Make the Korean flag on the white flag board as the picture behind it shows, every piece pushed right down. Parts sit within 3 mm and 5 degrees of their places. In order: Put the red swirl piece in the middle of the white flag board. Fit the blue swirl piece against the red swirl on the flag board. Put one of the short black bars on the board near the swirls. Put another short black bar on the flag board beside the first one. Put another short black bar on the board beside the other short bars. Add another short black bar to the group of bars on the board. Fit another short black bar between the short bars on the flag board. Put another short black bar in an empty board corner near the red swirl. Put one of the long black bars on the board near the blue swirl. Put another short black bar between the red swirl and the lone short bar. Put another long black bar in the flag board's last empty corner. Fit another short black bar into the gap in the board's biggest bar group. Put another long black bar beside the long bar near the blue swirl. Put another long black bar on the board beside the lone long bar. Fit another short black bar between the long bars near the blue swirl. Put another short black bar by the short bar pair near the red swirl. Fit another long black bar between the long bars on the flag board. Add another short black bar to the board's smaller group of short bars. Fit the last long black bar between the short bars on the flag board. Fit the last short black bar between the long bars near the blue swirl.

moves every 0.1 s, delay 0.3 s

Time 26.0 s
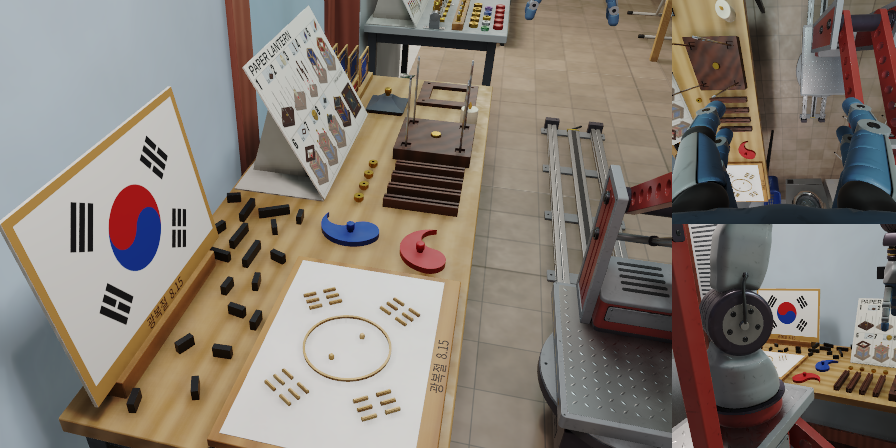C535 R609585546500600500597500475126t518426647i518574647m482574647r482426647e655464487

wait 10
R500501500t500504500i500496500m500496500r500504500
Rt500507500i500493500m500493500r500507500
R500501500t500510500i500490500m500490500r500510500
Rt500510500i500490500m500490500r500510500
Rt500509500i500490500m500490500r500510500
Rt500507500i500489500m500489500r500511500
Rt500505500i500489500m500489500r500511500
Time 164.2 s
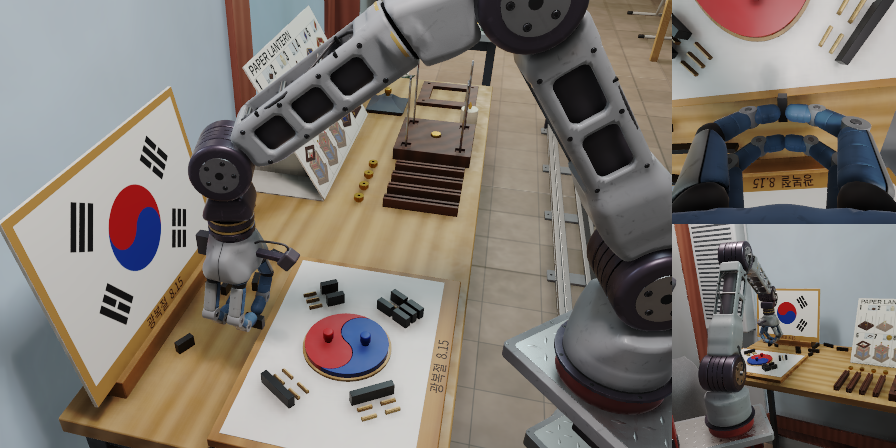C535 R467653413500600500465500406004t518489631i518509631m482507629r482494630e546542411

R549500518500516500500
R549500518500515500500
R548500518500515499500
R547501518501514499500
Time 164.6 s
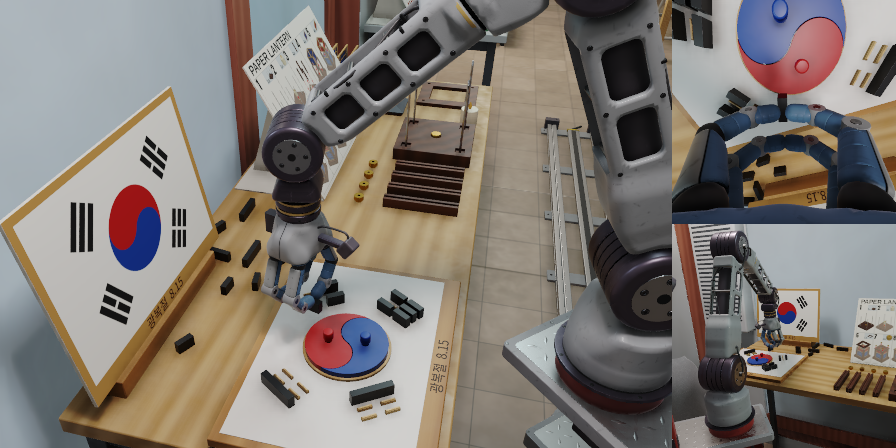C535 R488652421500600500444500417004t518489631i518509631m482507629r482494630e562533414

R543503516501511499500
R535505513500507499500
R522509508
R509512503
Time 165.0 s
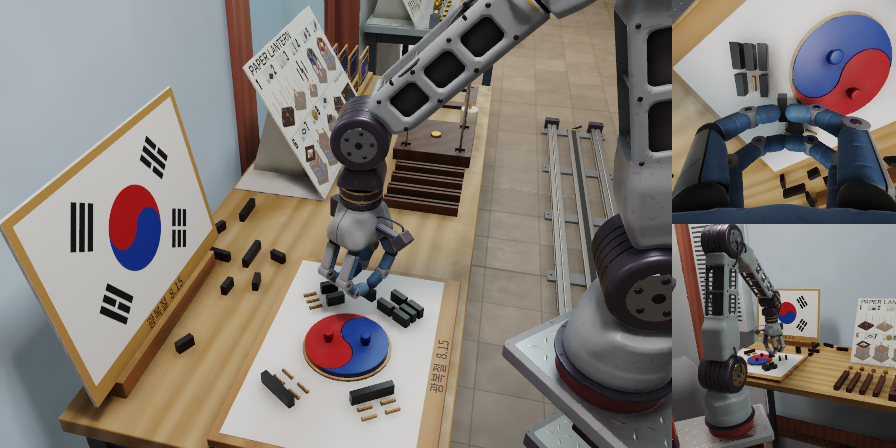C535 R509653428499600500428500430004t518489631i518509631m482507629r482494630e578528415

R502510501
R500506500
hold
hold
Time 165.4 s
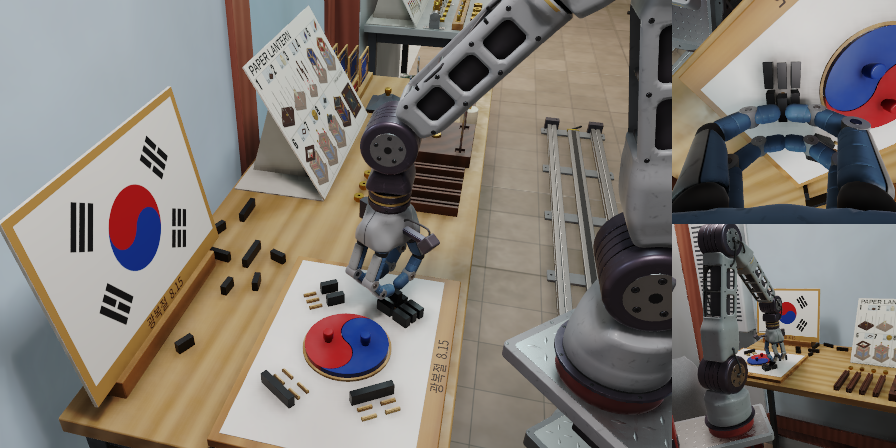C535 R517657431500600500425500434004t518489631i518509631m482507629r482494630e583527415

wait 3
R500501501500501500500
R500503501500502500500
R500505500500503500500
R500506500
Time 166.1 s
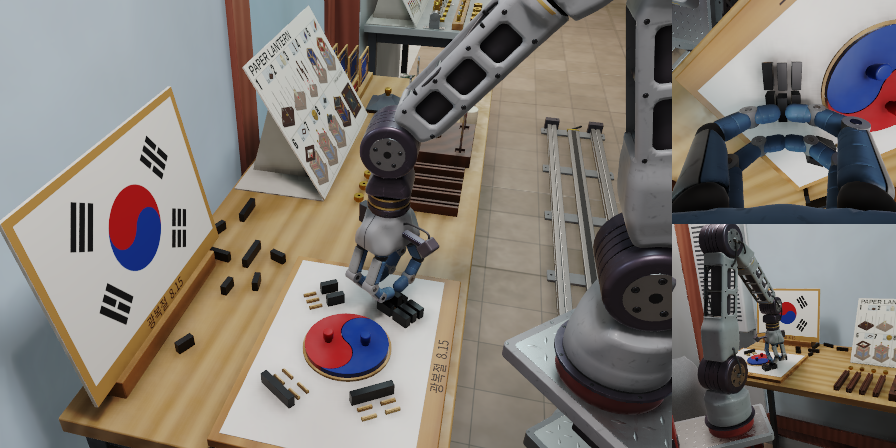C535 R517658431500600500425500434004t518489631i518509631m482507629r482494630e582527416

R500505500
R500504500
R500503500
R500503500
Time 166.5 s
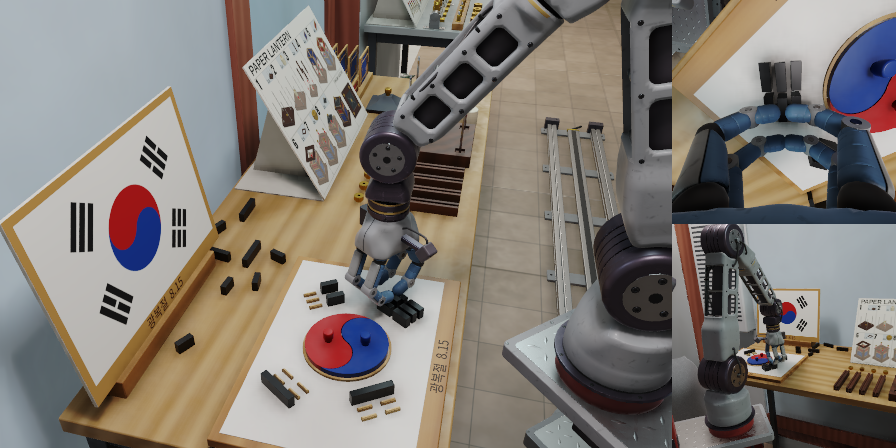C535 R517660431500600500423500436004t518489631i518509631m482507629r482494630e580528416

R500500500
hold
hold
hold
hold
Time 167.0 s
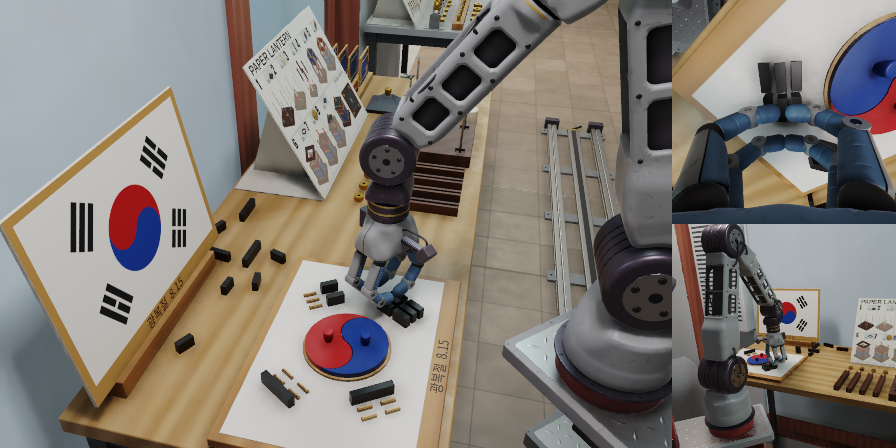C535 R517660431500600500423500436004t518489631i518509631m482507629r482494630e579528416

hold
Rt500502499i500496498m500498499r500502499
R500499500t500501500i500499500m500499500r500501500
Rt500499500i500501500m500501500r500499500
R500500500
Rt500498500i500502500m500501500r500499500
Rt500496500i500504500m500505500r500494500
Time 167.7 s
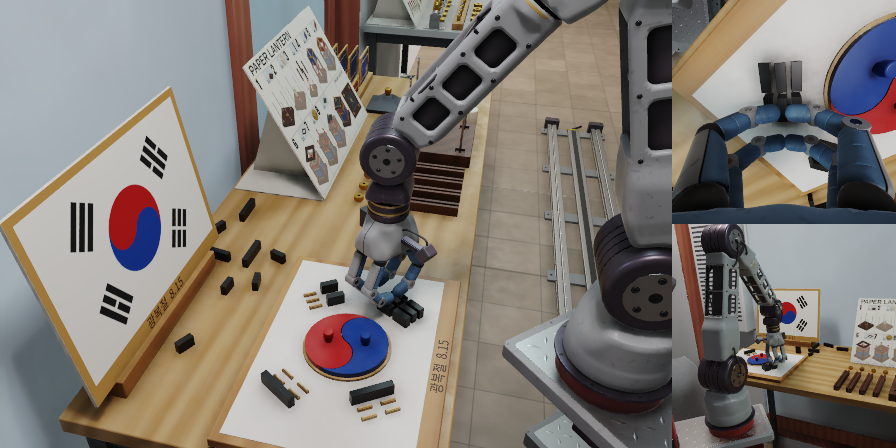C535 R517660431500600500423500436004t518489631i518509631m482507630r482494630e579528416

Rt500495499i500506499m500507500r500491500
Rt500497499
R500496500i500503500m500505501
R500493500
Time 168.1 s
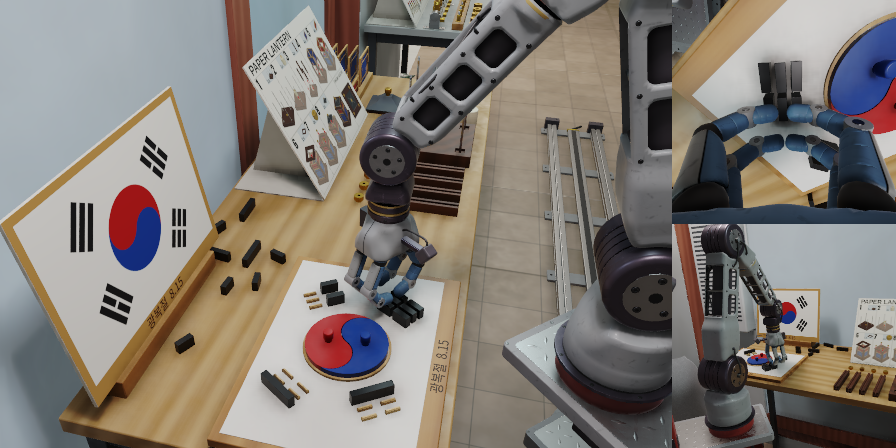C535 R517660431500600500423500436010t518486631i518512631m482510630r482491630e579528416

R496495497
R492499494
R493503494
R496504496
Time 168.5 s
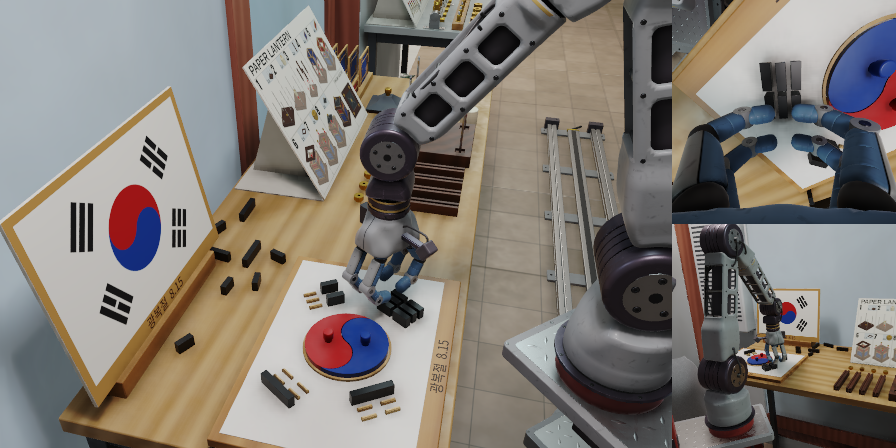C535 R517658431500600500423500436016t518484630i518516631m482516631r482484630e581528416

R498505498
R499505500
hold
hold
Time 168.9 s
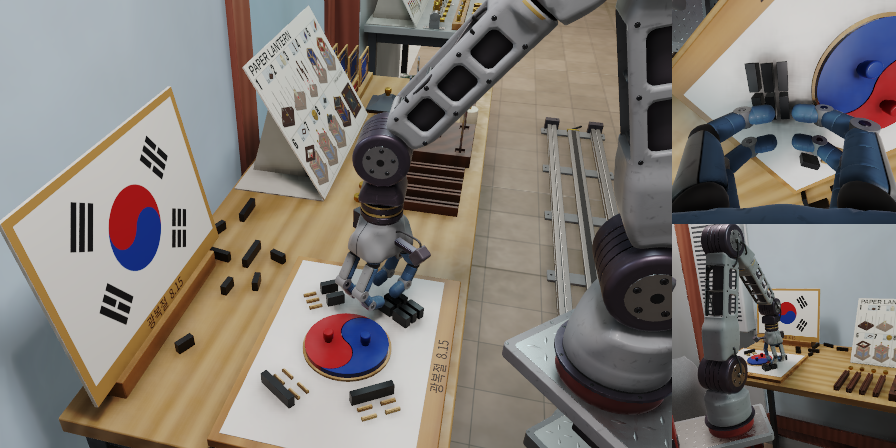C535 R514659429500600500423500436016t518484630i518516631m482516631r482484630e578528416

R500497500
R499492502
R492486510500502501500
R484483520500505500500
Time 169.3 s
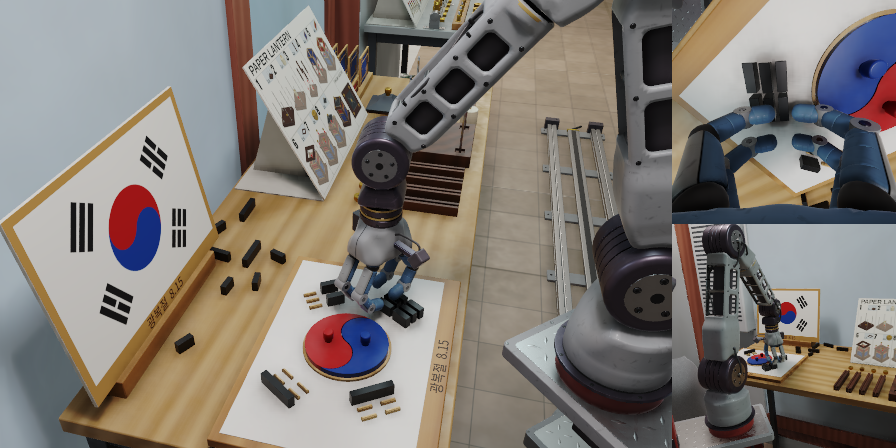C535 R514660429500600500423500436016t518484630i518516631m482516631r482484630e577528416

R476486530500509500500
R470491536500513500500
R467495539500516500500
R466498540501517500500
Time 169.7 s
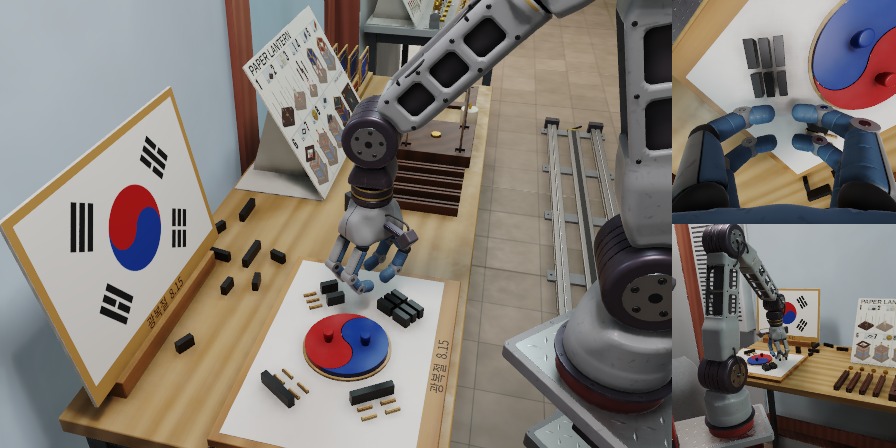C535 R509654435500600500420500440016t518484630i518516631m482516631r482484630e578528417

R467500541501517500500
R467500540500517500500
R467500540500517501500
R467500540501517501500
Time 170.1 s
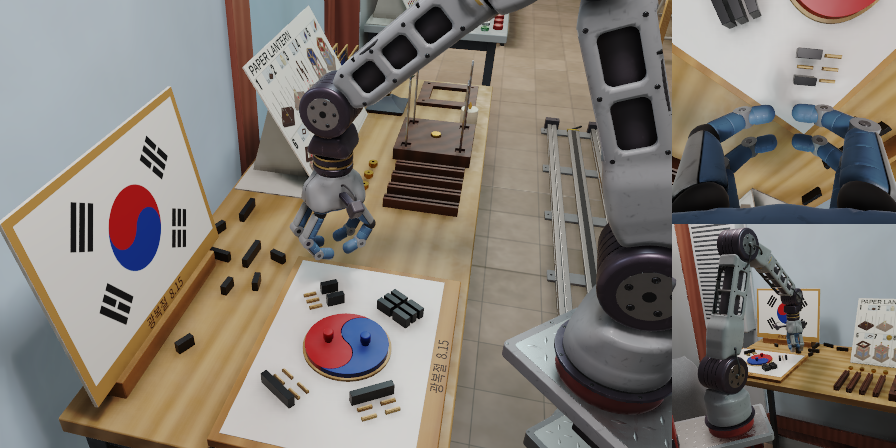C535 R495653452500600500408500460016t518484630i518516631m482516631r482484630e568532424

R467500540501517500500
R467500539501517500500
R467501540501517500500
R467502539500517501500
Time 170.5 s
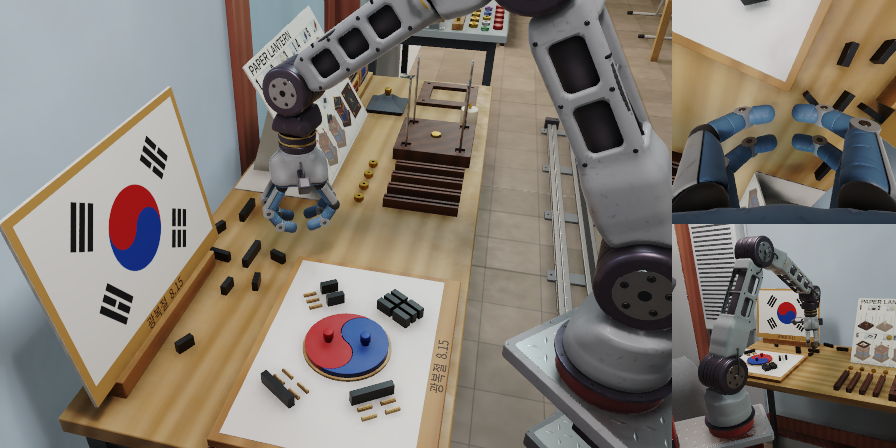C535 R481652469500600500401500484016t518484630i518516631m482516631r482484630e556539433

R467504539500517501500
R469507537501516500500
R473513533501512500500
R478516526501508501500
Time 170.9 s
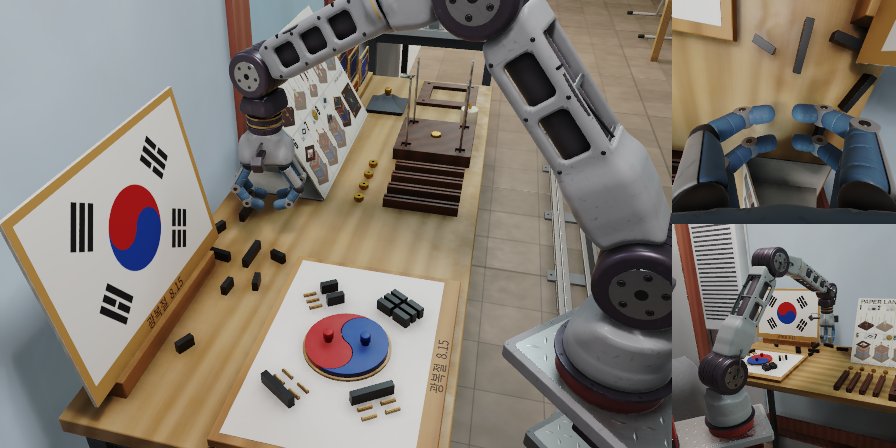C535 R467653486500600499401500510016t518484630i518516631m482516631r482484630e544549443

R486517516500504501500
R493515508
R498510503
R500506501
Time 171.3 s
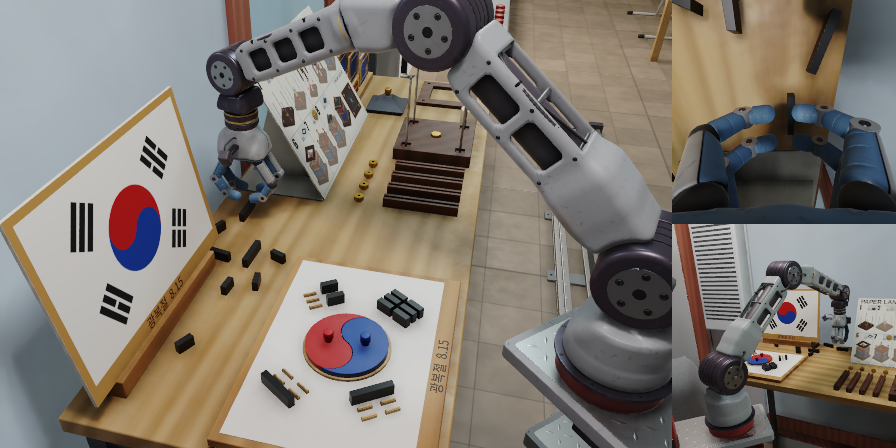C535 R457658499500600500403500526016t518484630i518516631m482516631r482484630e533562452

hold
R500501500
hold
hold
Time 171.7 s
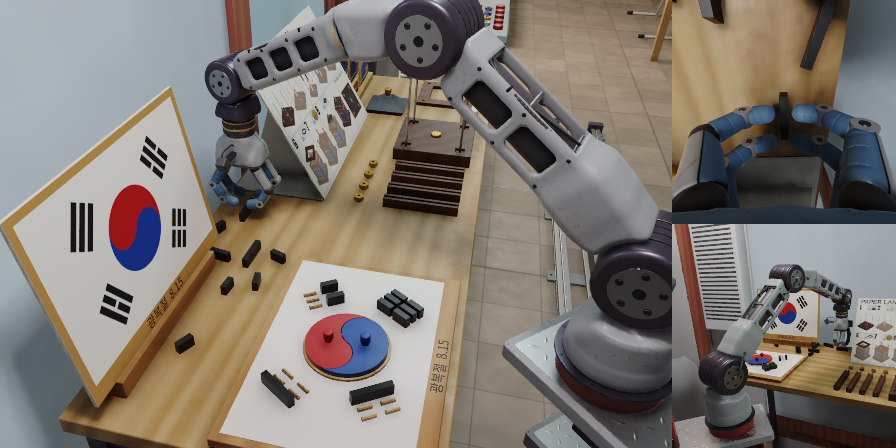C535 R456662500500600500404500526016t518484630i518516631m482516631r482484630e531566454

hold
R500504500
R500507500t500502500i500498500m500498500r500501500
R500508500t500505500i500495500m500495500r500505500
R500505500t500505500i500495500
Rt500504500i500495500m500495500
Rt500503501i500495500m500495500r500505501
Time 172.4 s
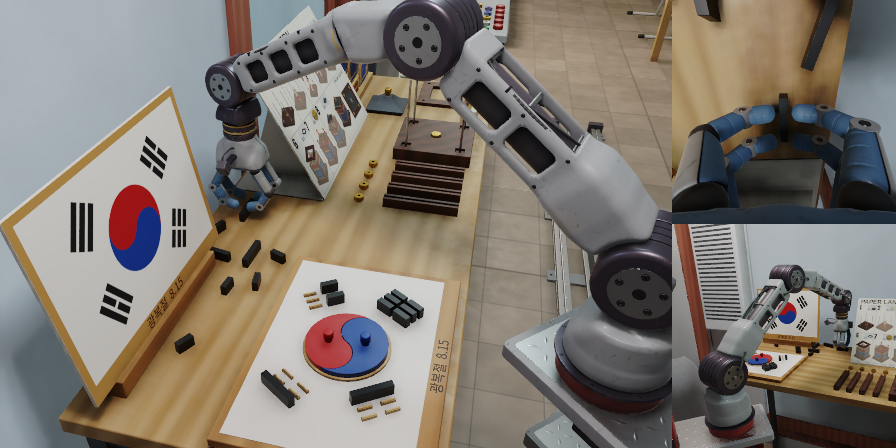C535 R456664500500600500403500526016t518484630i518516631m482516631r482484630e531566454

Rt500503501i500495500m500495500
Rt500499500i500499500m500498500r500505500
Rt500501498i500496497m500497497r500503497
Rt500503496i500494495m500494495r500506495
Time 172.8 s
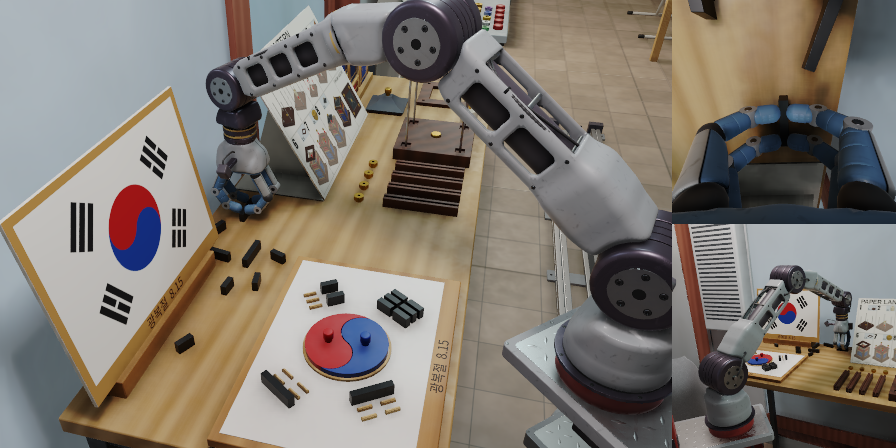C535 R456665500500600500403500526005t518489631i518510631m482510631r482489630e531567454

Rt500503498i500494496m500494496r500505496
hold
R500497500
R500492499
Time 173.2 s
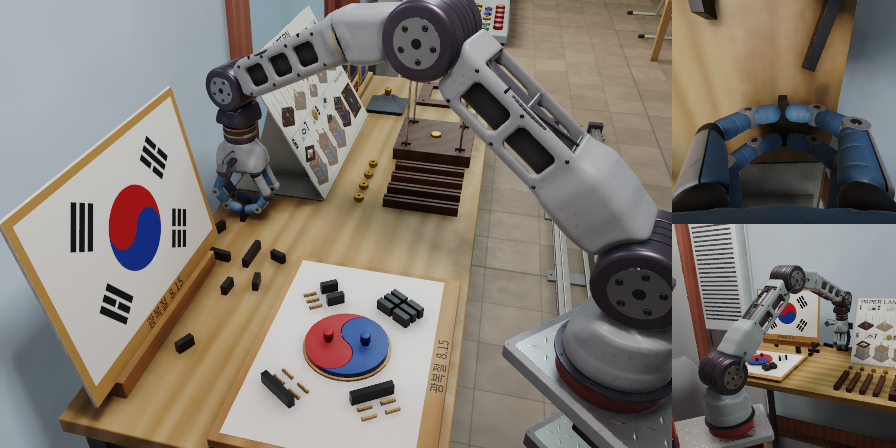C535 R456665500500600500404500526005t518489630i518510631m482510631r482489631e531567454

R502480494500501500500
R506471487500503500500
R512470474500506500500
R517476463500508500500
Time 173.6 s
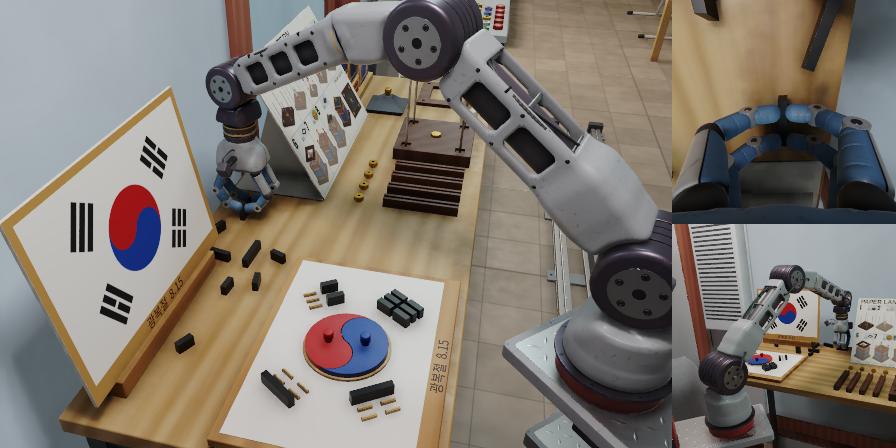C535 R456664500500600500403500526005t518489630i518510631m482510631r482489631e531566454

R520484456500510500500
R522491454500511499500
R522496452500511499500
R522498452500512500500
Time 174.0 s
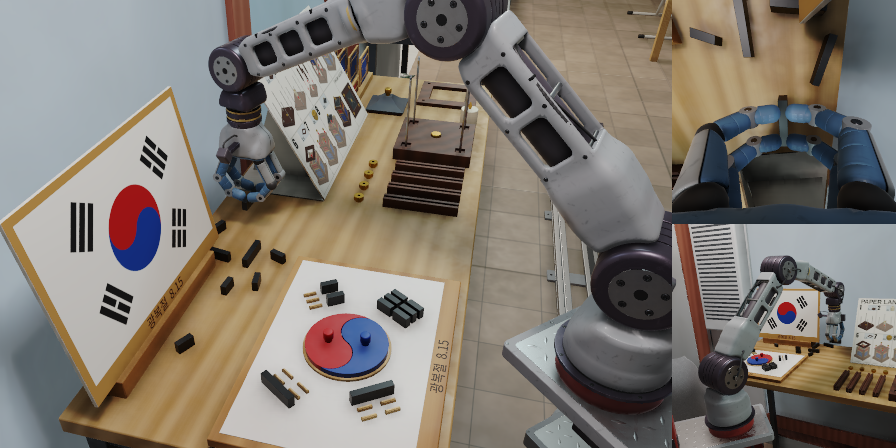C535 R460652490499600500406499534005t518489630i518510631m482510631r482489631e538555447

R522500452499512500500
R523500452499512499500
R523500452500511499500
R522500452500511500500
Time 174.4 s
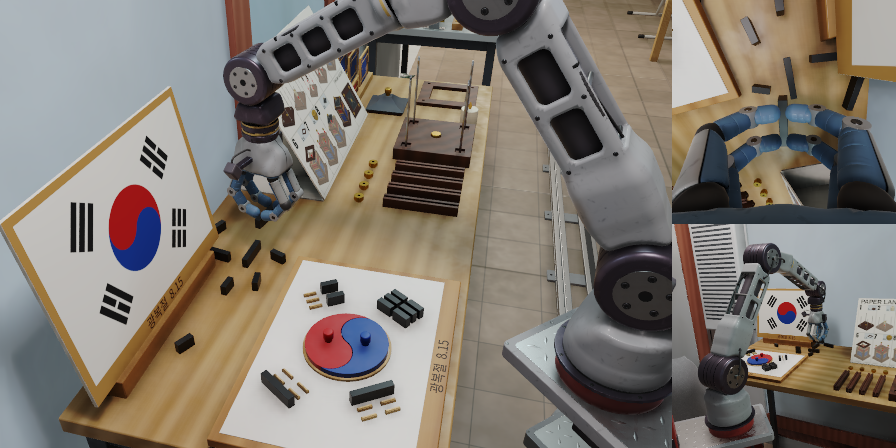C535 R470650470499600501413499549005t518489630i518510631m482510631r482489631e547544435

R522500452499512500500
R522500453499512500500
R522500453500511500500
R522500452500511499500
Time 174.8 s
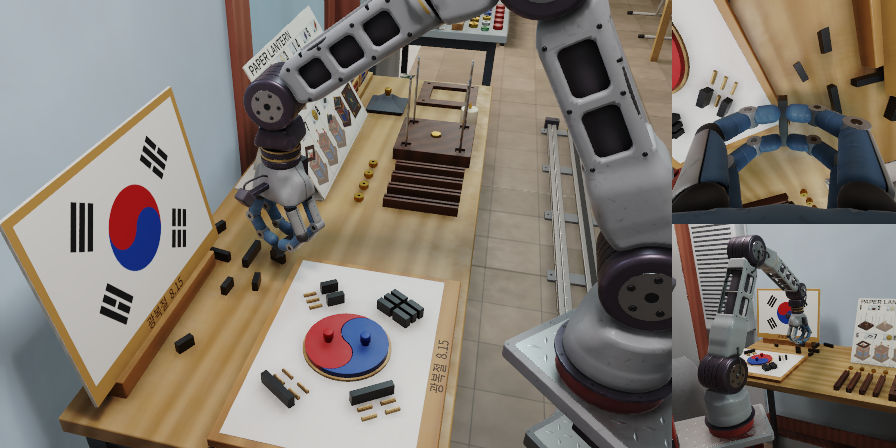C535 R479650449500600501423499563005t518489630i518510631m482510631r482489631e556537425

R522499452499512499500
R522500452499512500500
R522500452499512500500
R522500453499511500500
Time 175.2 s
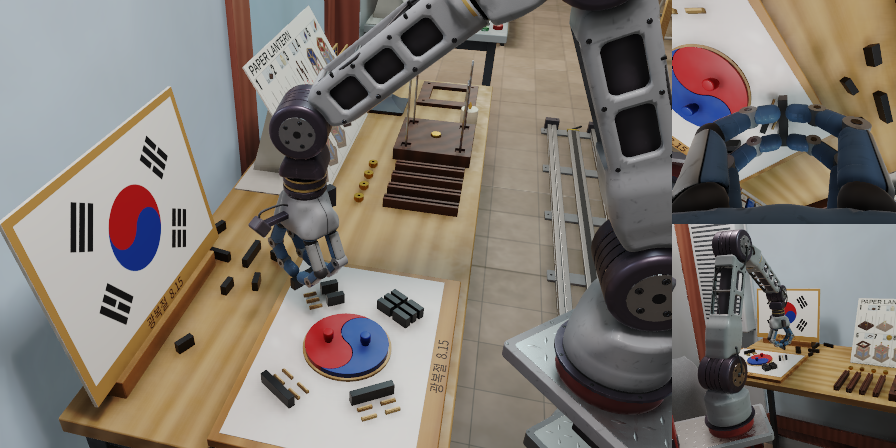C535 R489650428500600501435499576005t518489630i518510631m482510631r482489631e565532416

R523500453500511500500
R522501452500512500500
R521503453499511500500
R521505455499510500500
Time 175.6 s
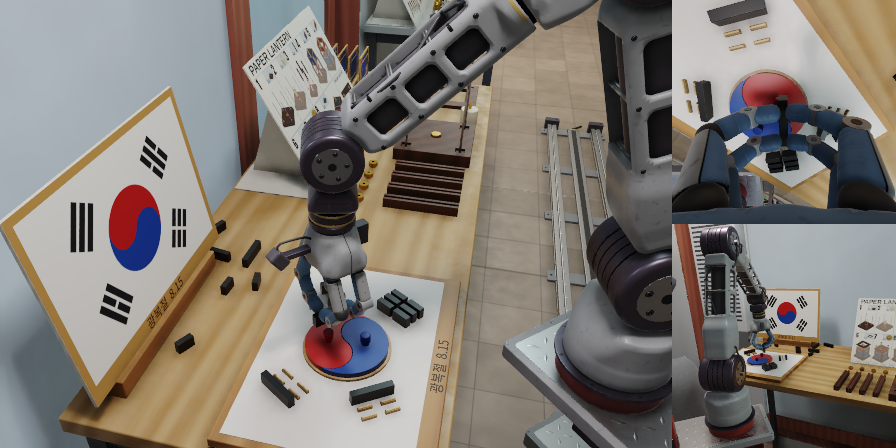C535 R498650408500600501449499586005t518489630i518510631m482510631r482489631e573529410

R519508460499507499500
R515511467499504499500
R510514478
R506514488
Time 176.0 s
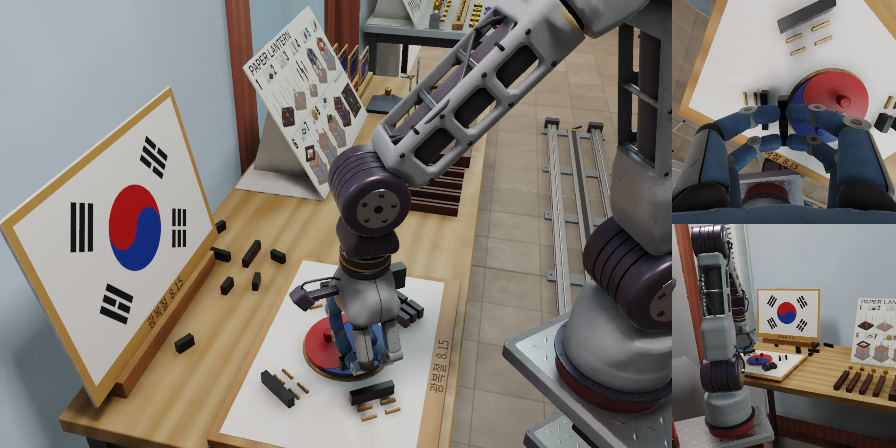C535 R507651388499600501464499593005t518489630i518510631m482510631r482489631e579528405

R502510495
R501505499
R500502500
hold
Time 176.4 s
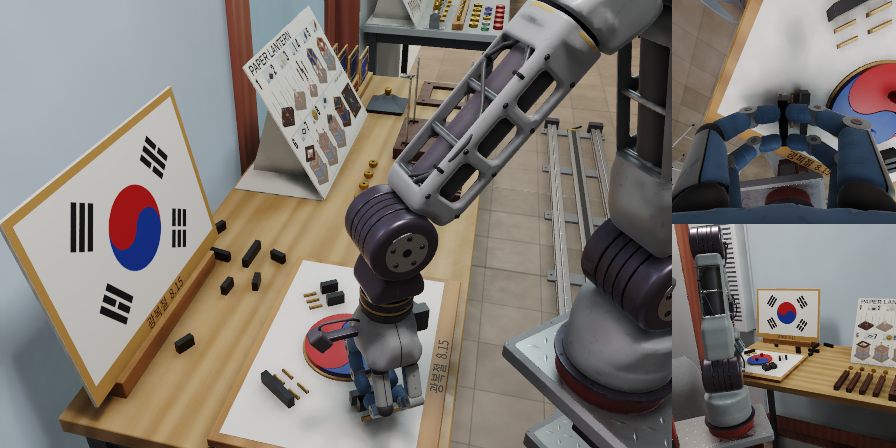C535 R512656377500600501467500594005t518489630i518510631m482510631r482489631e577529401

hold
hold
hold
R500501500500501500500t500503498m500495498
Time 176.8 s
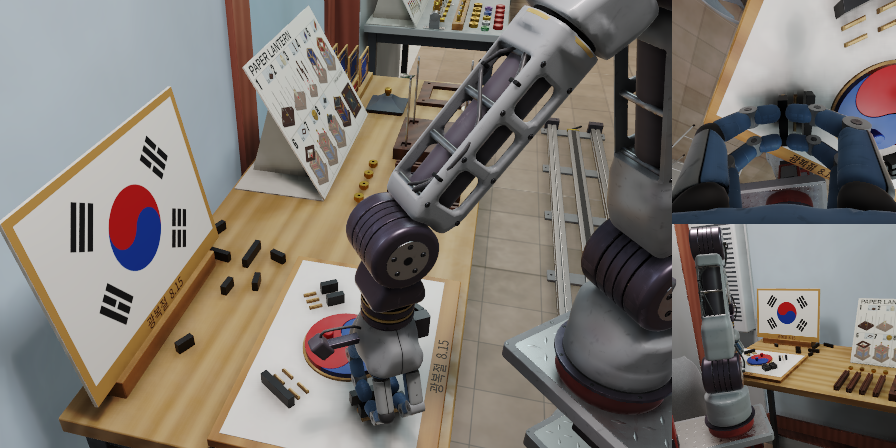C535 R512658377500600500467500594005t518489630i518510631m482510631r482489631e576529401

R499503500
R499504500
R500504500
R500505500
R500505500
R500503500
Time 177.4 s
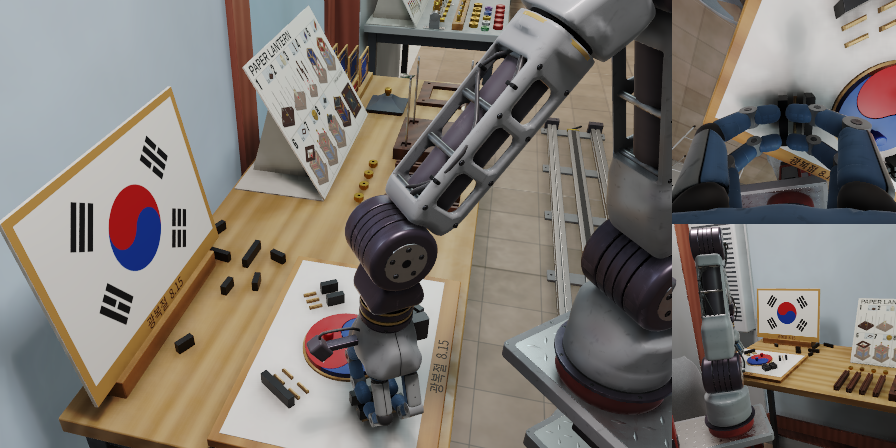C535 R512659377500600500468500595005t518489630i518510631m482510631r482489631e575529400

R500502500
R500502500
hold
R500500500
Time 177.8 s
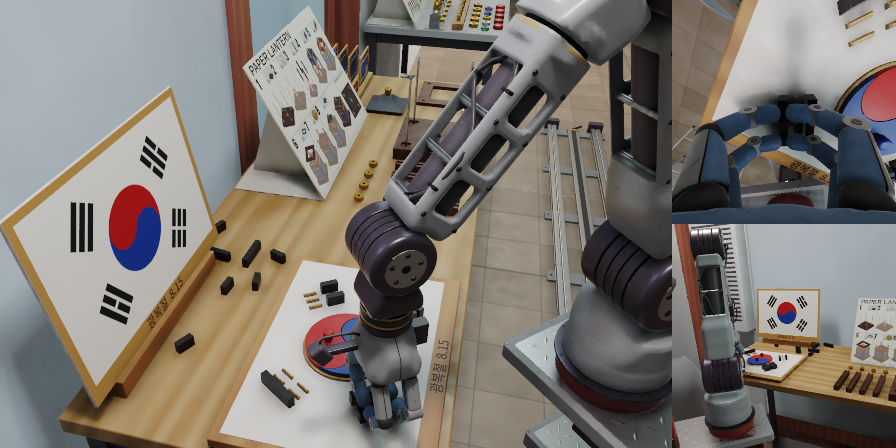C535 R512661377500600500468500595005t518489630i518510631m482510631r482489631e574530400

hold
hold
hold
hold
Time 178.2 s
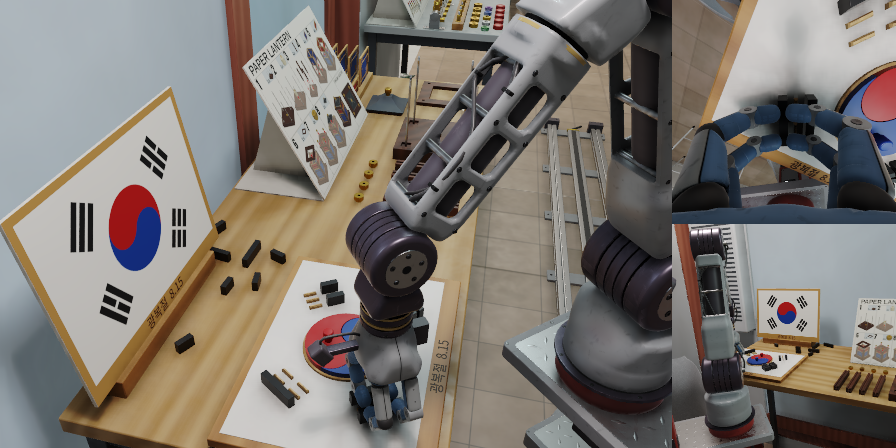C535 R512661377500600500468500595005t518489630i518510631m482510631r482489631e574530400

hold
Rt500502499i500497498m500497499r500503499
R500499500t500501500i500499500m500499500r500501500
Rt500499500i500501500m500501500r500499500
R500500500
Rt500498500i500502500m500502500r500498500
Rt500496500i500505500m500505500r500496500
Ri500506500m500506500r500496500
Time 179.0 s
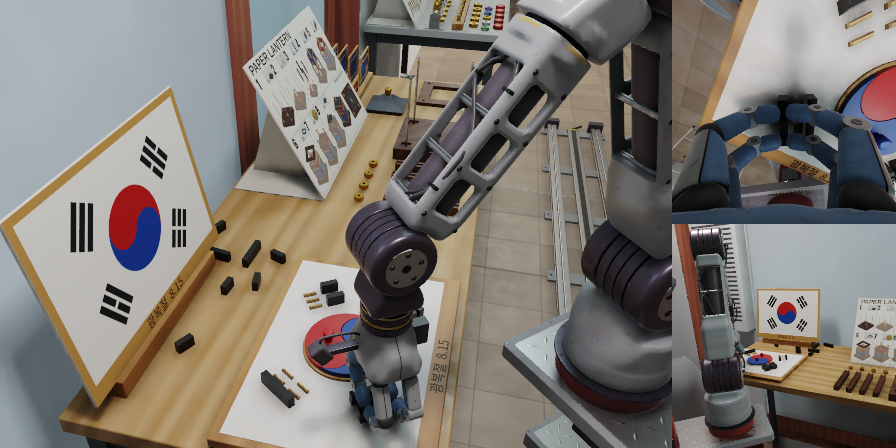C535 R512661377500600500468500595005t518489630i518510631m482510631r482489631e574530400

Rt500497500
R500497500m500502499
R499492502
R494484510
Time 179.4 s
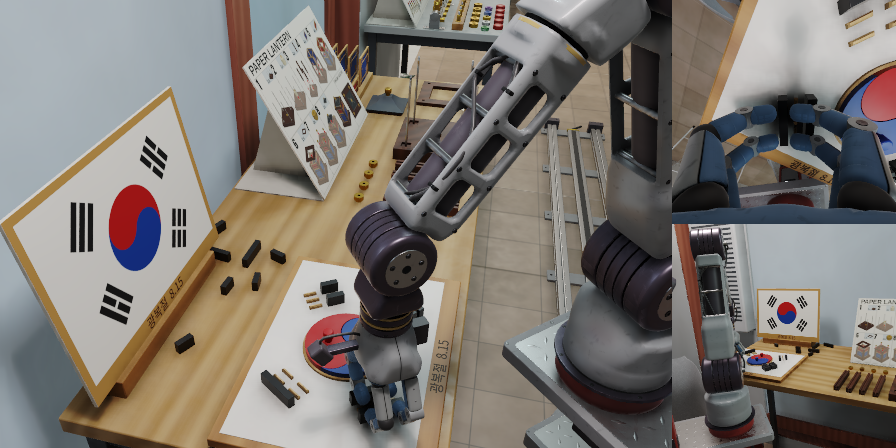C535 R512661377500600500468500595014t518485630i518515631m482515631r482485631e574530400

R488479520500498501500
R482481531499496502500
R477487540499494503500
R475493545499492503500
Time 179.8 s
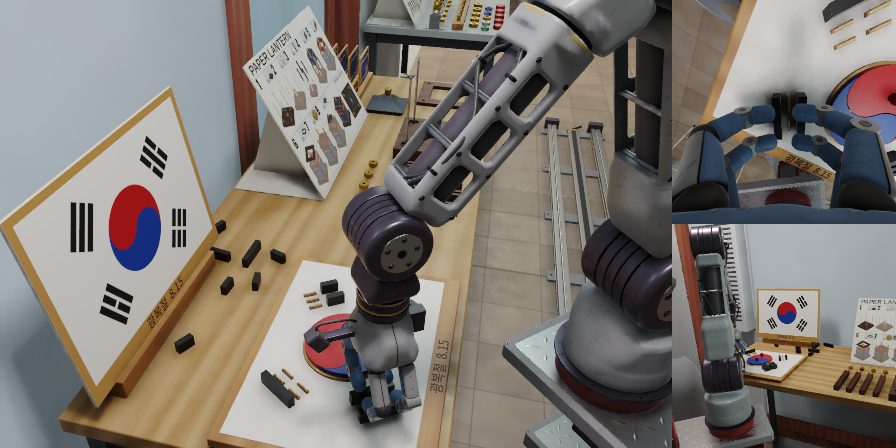C535 R510656380500600500467500595016t518484630i518516631m482516630r482484631e576529401

R474497546499491503500
R474499545499492504500
R474499545499492504500
R474500546499491504500
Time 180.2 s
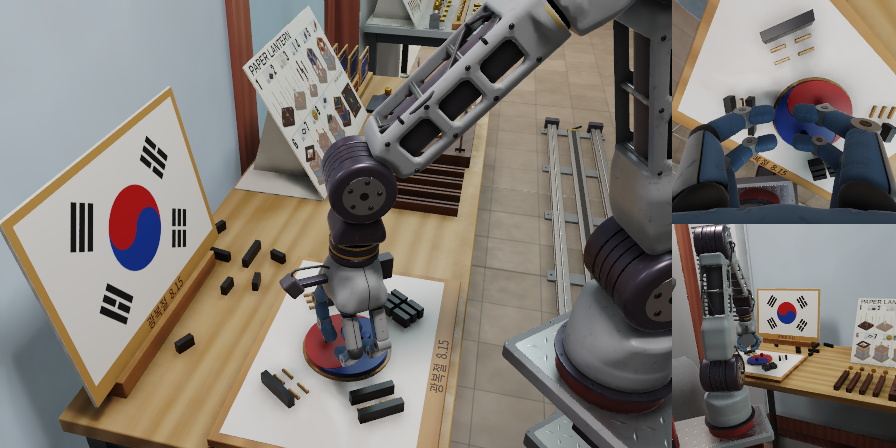C535 R501651397496600498458501591016t518484630i518516631m482516630r482484631e577528407

R473500546499491504500
R474500545499492503500
R474500545498492503500
R474500546498491504500
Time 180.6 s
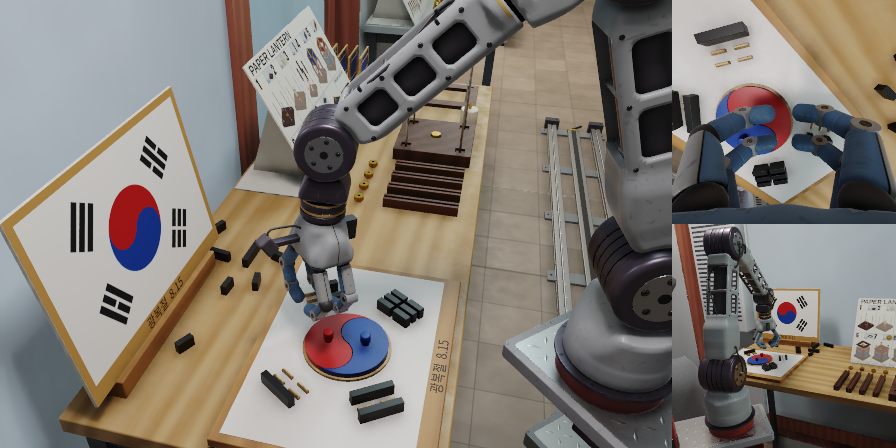C535 R489651417491599494447500585016t518484630i518516631m482516630r482484631e571530413

R474500546498491504500
R474500545498492503500
R474501545498492503500
R474501546498492503500
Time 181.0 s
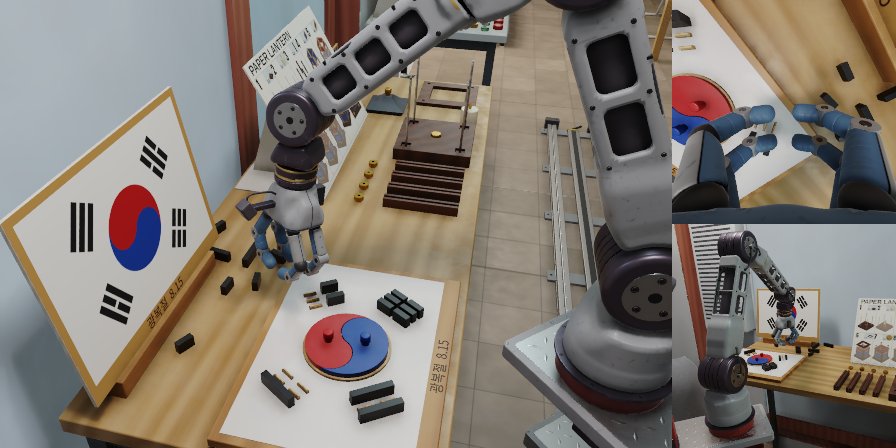C535 R478650436488599490436500577016t518484630i518516631m482516630r482484631e562534421

R474500546498491503500
R473500545497491503500
R473500545497492503500
R474501546497492503500
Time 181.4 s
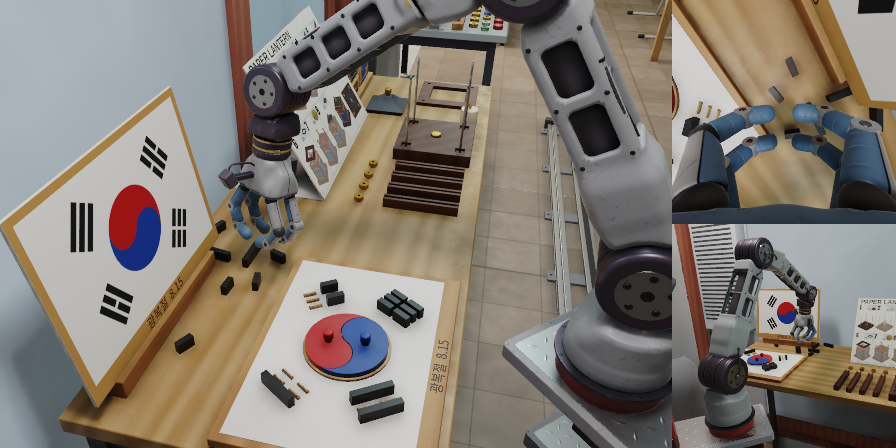C535 R467651456485598484427500569016t518484630i518516631m482516630r482484631e552540431

R474501546498492502500
R474503545498494502500
R476507540499496502500
R483518524
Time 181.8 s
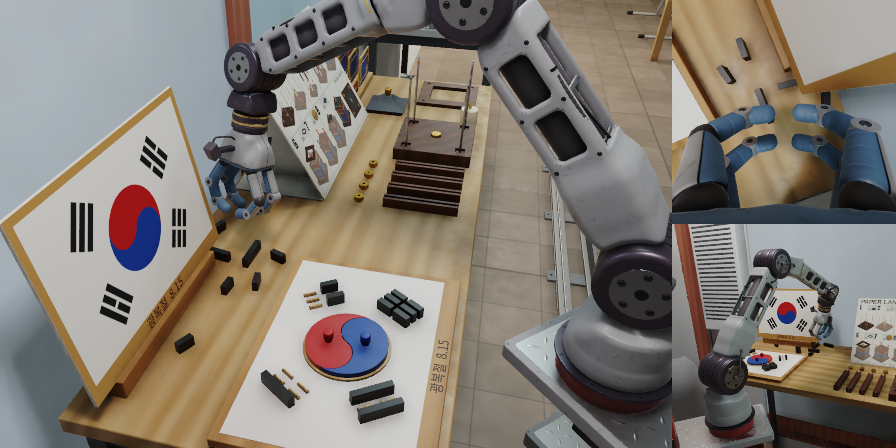C535 R456651475484596478419500559016t518484630i518516631m482516630r482484631e542551444

R490528506
R495527497
R497520495
R498511496
